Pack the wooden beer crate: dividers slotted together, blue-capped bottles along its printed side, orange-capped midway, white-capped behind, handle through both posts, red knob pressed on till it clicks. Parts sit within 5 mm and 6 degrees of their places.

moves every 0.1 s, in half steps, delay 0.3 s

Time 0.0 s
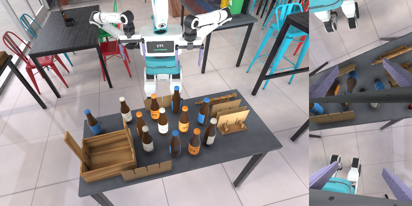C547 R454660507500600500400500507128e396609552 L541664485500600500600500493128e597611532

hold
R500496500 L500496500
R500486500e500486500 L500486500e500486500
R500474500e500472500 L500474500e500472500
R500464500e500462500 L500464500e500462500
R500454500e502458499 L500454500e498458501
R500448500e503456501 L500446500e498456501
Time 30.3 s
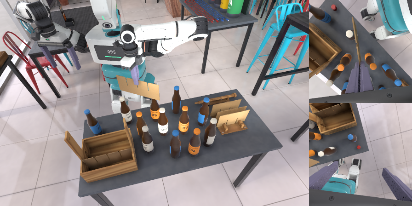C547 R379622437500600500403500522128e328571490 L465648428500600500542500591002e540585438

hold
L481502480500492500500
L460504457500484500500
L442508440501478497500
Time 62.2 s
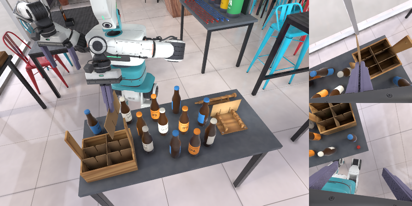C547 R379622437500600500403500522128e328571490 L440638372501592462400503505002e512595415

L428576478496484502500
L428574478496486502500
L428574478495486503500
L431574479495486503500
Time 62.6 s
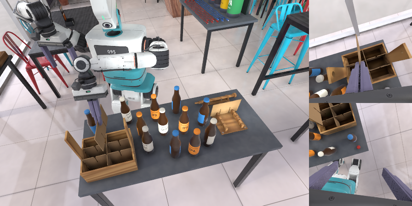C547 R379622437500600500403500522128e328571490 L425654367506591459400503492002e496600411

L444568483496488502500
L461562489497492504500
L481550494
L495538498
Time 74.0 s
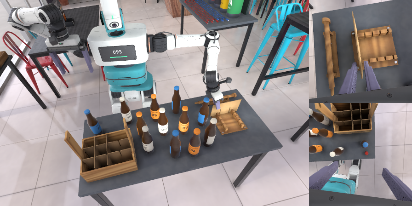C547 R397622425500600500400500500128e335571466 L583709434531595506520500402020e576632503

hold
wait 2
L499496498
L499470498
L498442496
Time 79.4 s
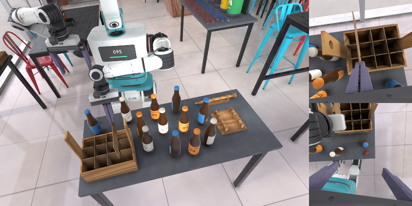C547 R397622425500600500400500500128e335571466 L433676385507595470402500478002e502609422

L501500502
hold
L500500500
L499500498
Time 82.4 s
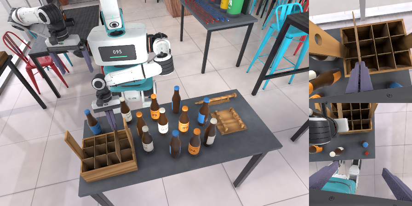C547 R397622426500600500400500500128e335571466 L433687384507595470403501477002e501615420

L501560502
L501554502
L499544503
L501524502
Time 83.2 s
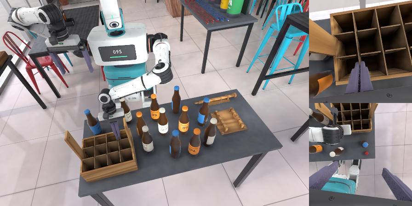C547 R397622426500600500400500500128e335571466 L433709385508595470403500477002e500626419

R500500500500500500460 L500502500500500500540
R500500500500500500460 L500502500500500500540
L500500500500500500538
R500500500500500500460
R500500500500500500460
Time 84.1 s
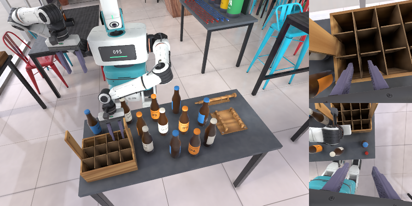C547 R397622426500600500400500500057e335571466 L433709385507595470403500477045e500626419

R498524487500530491500 L503442501
R494536480499544489500 L519420511
R494542476501552488500e471530492 L537412519497500499500
R494544476503556485500 L550410524495500498500
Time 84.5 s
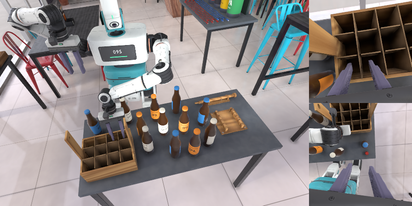C547 R397623425501600500400501504049e335571466 L434707385507595470403500477048e500625419

R494544474503558485500e466538490 L557412525495500498500
R494546476505558484500 L564416524495500498500
R496546475507556483500 L572424522496500497500
R494544474508556485500 L586442519494502496500e580466538
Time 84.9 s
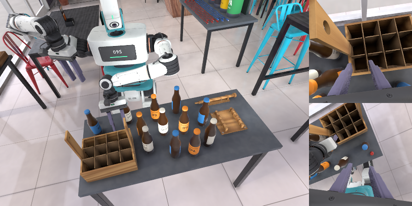C547 R396632420511599499409510541049e329577465 L441688388507594467403500478048e509614421

R494544474511556486500 L598460515492502497500e591478546
R496544475512556485500e475538495 L606480505492500497500e595496550
R496544475512556483500e473540496 L608492492491500496500
R494544474513554482500e477532503 L607496477489502496500
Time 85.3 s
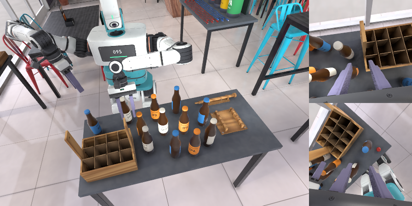C547 R394642414522598497437516576049e322584465 L456672393508592462402500479048e526605428

R494544476516554483500e480534501 L604496467489502496500
R494542476517552485500e480540497 L601498455491500496500
R494538476515546486500 L594496443489500496500
R495530482512536487500 L587496433489500496500
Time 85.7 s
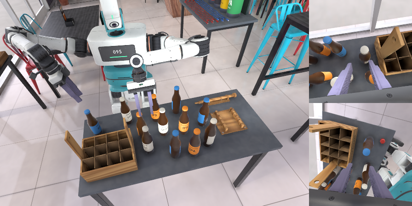C547 R393652409532595495476513596049e317591464 L479668391508589455402499480048e547606440

R496520488509524491500 L581498430491500496500
R497510495504512495500 L567500432492500497500
R499504498502504499500 L551506441493502499500
L528516463495500498500
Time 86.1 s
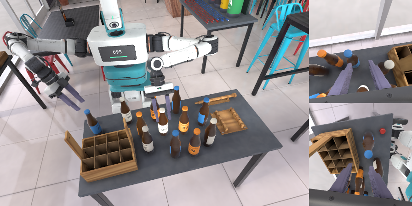C547 R392660404541591493511502599049e314598464 L500668379510585448402500481048e559612451

L511524486
L501518497497500499500
L500506500
hold
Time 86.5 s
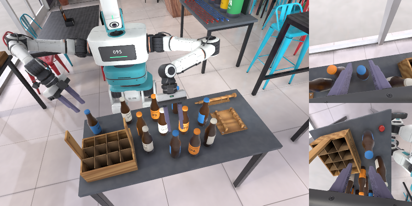C547 R392661403542590493517499599049e313599464 L512669367511583445402500481048e561615453

hold
L500516500
L500530500e499502498
Re499506498 L500536500
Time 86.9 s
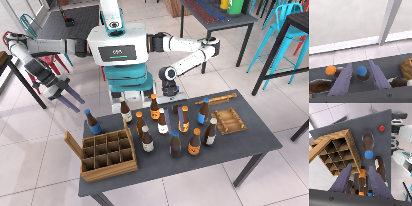C547 R392661403542590493517500599049e313599464 L512671366511582444402500481048e562616453

L500534500
L500534500
L500526500
L501516502
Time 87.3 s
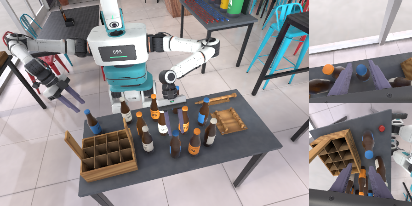C547 R392661403542591493517500599049e313599464 L512677366511582444402501481048e562617453

hold
L500500500
hold
L500500500501500502460
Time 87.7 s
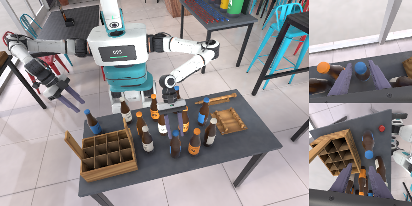C547 R392661403542590493517500599049e313600464 L512682367511582444402500481048e562620453

L500500500501500502460
L500500500500500500460
hold
L500500500500500500471
hold
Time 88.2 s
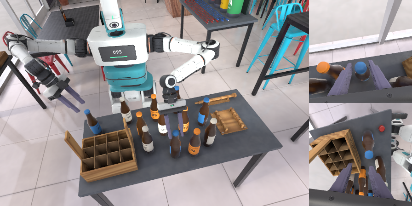C547 R392661403542590493517500599049e313600464 L512682367511582444402500481048e562620453

R501502502 L500496500
R505512509499496494500 L500472500
R507524519499492485500 L497444504
R509530527498488479500 L484420517
R508534529496488479500 L470412538e496464506
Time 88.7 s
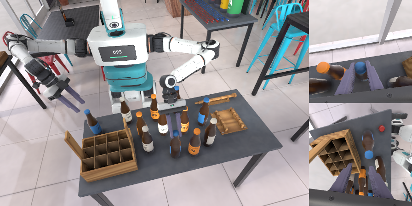C547 R392661404542591493517500599049e313600464 L512682367511582444402500481029e562620453

R506532521497492486500 L463412550e494460505
R505526513498496492500 L457416553497500499500e492462502
R503516505500498496500 L452422551e483462493
L448420549e479458490
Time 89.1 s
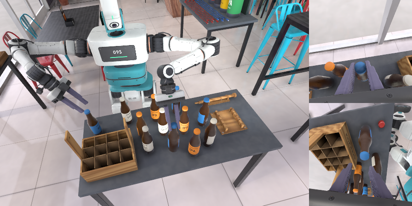C547 R394668408554584495509500600049e308608468 L509668371511583445402500481029e562614454

L447418545e471452488
L445418542e466448486
L439420535e460446482
Re497506499 L437420530e451444482
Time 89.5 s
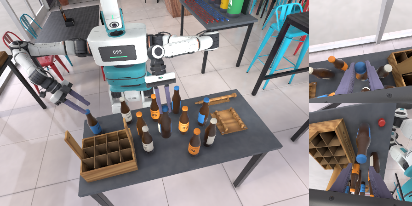C547 R395672410558582496507500600049e307611470 L499651382511583445402500481029e558606453

L434420525
L429422520
L423428512
L417436504e423448485
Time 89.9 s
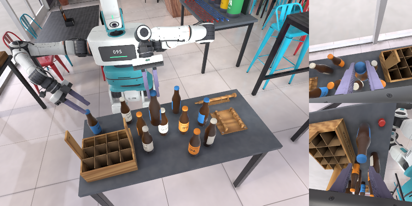C547 R395671410557582496507500600049e307612469 L486634391511583445402501481029e549594449

L411444493e416440498
L410450485497502499500e412446500
L409458476e408464491
L412472468e410482485
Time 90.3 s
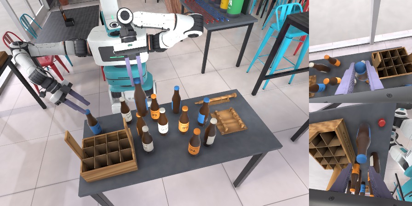C547 R395672410557582496507500600049e307612469 L470619394511583445402501481029e534582445

L425512467
L441552472
L467582483
L488596495
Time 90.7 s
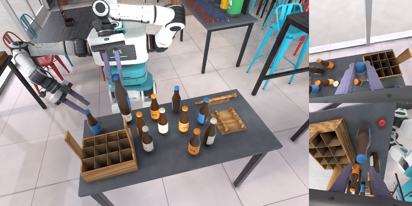C547 R395672410557582496507500600049e307612469 L450611389512583445402501481029e513574443

L500600500
L501596502
L501584502
L502566504
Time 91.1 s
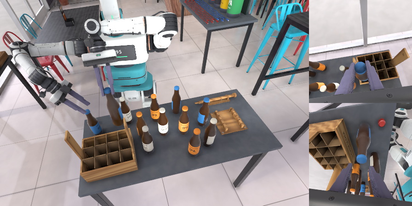C547 R394672410557582496507500600049e307612469 L441627384511582443402500482029e507579437

L502548504
L499534503
L499516503
hold
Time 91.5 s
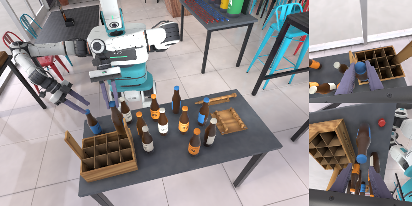C547 R394672410557582496507500600049e307612469 L441646384511582443402500482029e509586433

hold
hold
hold
R501514502 L498510501e496498500
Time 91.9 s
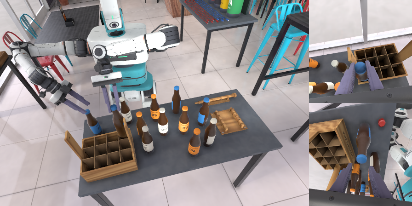C547 R395672410557582496507500600049e307612469 L441651385511582444402501482029e508588431

R501530502 L496526502e494504496
R500538500 L496540502e494512492
R498536501 L501550502
R498532501e498518496 L501566502
R500526500e496522497 L501578502
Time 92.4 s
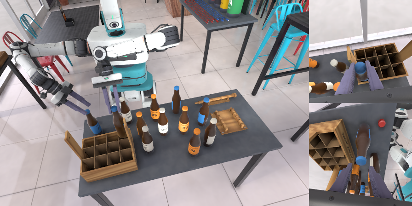C547 R395675410557582496507500600049e307613469 L441654385511582444402500482029e508588431

R500516500e499510498 L501574502
L501560502
L500542504
L501530502
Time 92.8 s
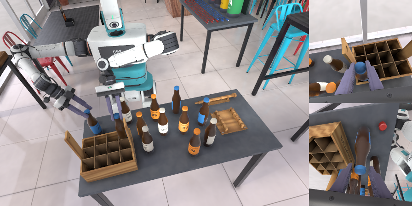C547 R395682410558582496507499600049e306616468 L441669384511582443402500482029e506594427

L501514502
L501502502
hold
hold
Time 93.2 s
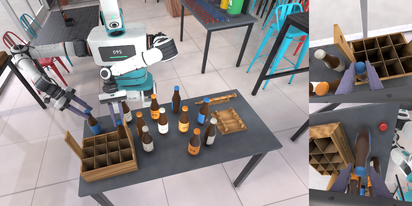C547 R395682410558582496507500600049e306616468 L441680385511582444402501482029e505599425

R500500500500500500460 L500502500500500500519
R500500500500500500460
R500500500500500500460
R500500500500500500460
R500500500500500500490
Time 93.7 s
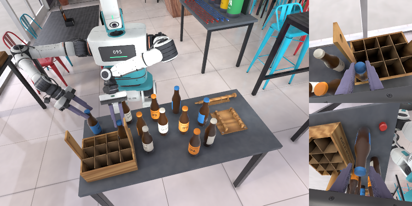C547 R395682410557582496507500600049e306616468 L441680385511582444402500482029e505600425

R500500500500500500490
R500496500500500500490 L500494500
R500476500 L500472500
R501448497 L501444502
R503424483498502501500 L509422504502502499500
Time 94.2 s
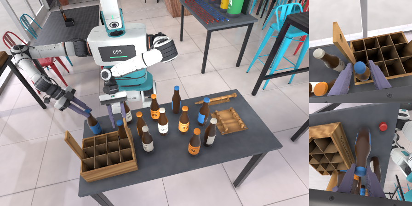C547 R395682410558582496507500600029e306616468 L441681385511582444402501482048e505600425

R502412468498506501500 L522412507504508498500
R502410452497510499500 L549430513506518499500e575466533
R505416444499512498500 L574456523510528497500
R508424436499514498500 L590482526510534497500
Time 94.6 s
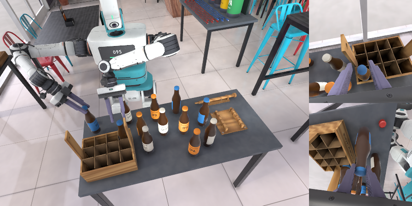C547 R395671408556582496508499600029e307614468 L442667385510582444401501483048e507595427

R506434428497516499500e529462469 L593502529511536499500
R506444419497520499500e536462464 L594510531511536499500
R506458414497520499500e538470460 L594512531510536497500
R505478426499518498500e532482466 L596512530508536498500
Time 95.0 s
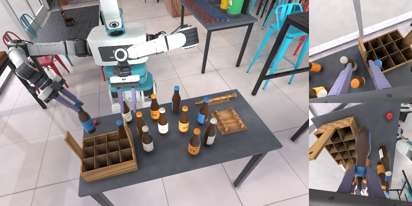C547 R395654395556582491517499598029e312606462 L459659390500586448400503505048e529592435

R502498443499514498500 L596512530506538499500
R500514469 L595510532506538499500
R500520491 L595510532504538500500
R498514501 L596510530504538500500
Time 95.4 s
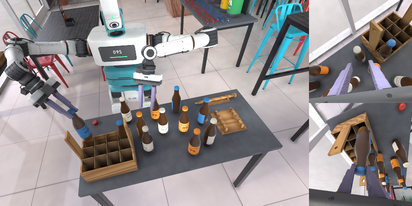C547 R397647378555582484530499595029e320600454 L480662396486589456406502533048e556602452

L596510530504538503500
L596512530502538504500
R501496502 L597512532499538503500
L597510532499538503500
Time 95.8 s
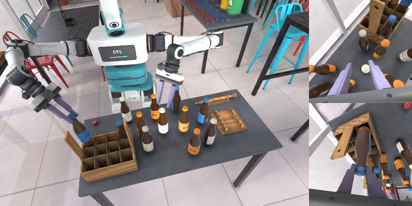C547 R397651375555582482532499595029e320601451 L501664403474590464419500559048e572617474

L596508530499538503500
L596510530497538504500
L594510531496538506500
L594508531495538507500
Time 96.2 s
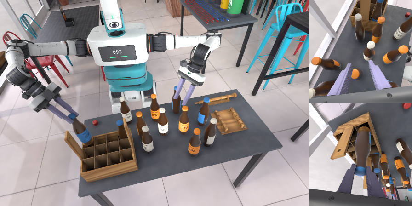C547 R397651375555582482532499595029e321601451 L522666410461588473439498579048e576627493

L591510530495536507500e497508504
L582508528495532507500e497506495
L567508522496526505500
L545512513496518502500
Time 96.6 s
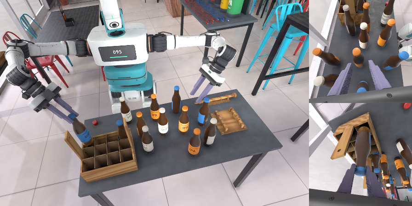C547 R397651375555582482532499595029e321601451 L543668416450585483464498593048e576631500

L524516508
L511510504499504498500
L504504500
hold
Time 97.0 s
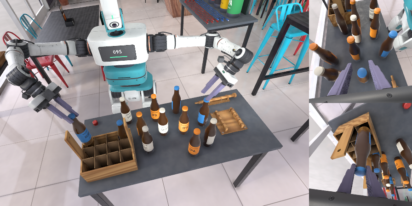C547 R397651375555582482532499595029e321601451 L556670420443582489480500598048e576631499

hold
R499512498 L500516500
R499528498 L500532500
R498540501 L500538500
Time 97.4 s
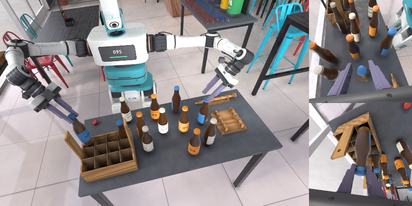C547 R397651375555582482532499595029e321601451 L556671420444582489481500598048e576631499

R498548501 L500536500
R498566501 L501532502
R501580502e496524493 L501526502
R501576502e499518494 L500516500
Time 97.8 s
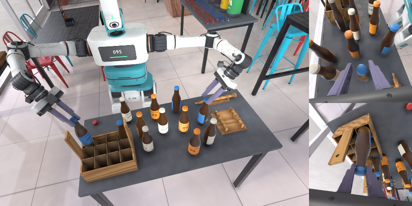C547 R397658375555582482532500595029e320603451 L556678420444582489481500598048e576631500

R499560503
R499544503
R498530501
R498514501
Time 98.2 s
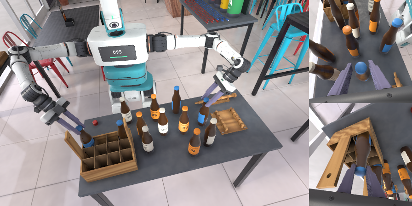C547 R397675375555581482532499595029e319609450 L556682420444582489481500598048e576632501

hold
hold
R500502500501502502519 L500500500500500500460
L500500500500500500460
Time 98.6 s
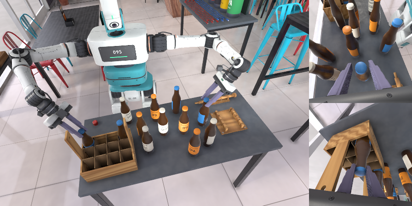C547 R397680375555581482532499595029e319611449 L556682420444582489481500598048e576632501

R500502500500500500500 L501500502500500500460
R498502501
hold
L500500500502500499471
R500496500 L500496500
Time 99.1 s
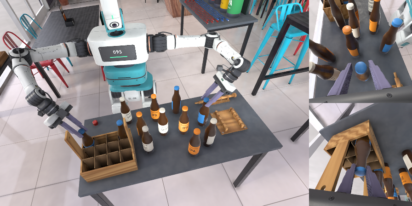C547 R397680375555582482533499595032e319611449 L557682421444582489481500598048e576632501

R500474500 L500472500
R497450504 L496444500
R478440523 L476420501498500501500
R456442542 L458410506
